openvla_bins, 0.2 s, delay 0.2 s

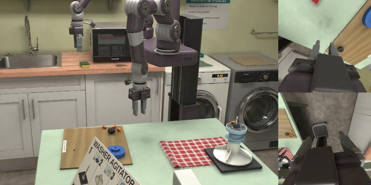R -349 -258 1894, -3 94 34, -32 -33 89, 94. L 1 95 1606, -1 94 34, -86 16 -48, 33. Base. Camera 761, 2 -94 -34

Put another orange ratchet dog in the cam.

128 128 128 128 128 128 255 96 132 146 128 122 126 90 128 128 128
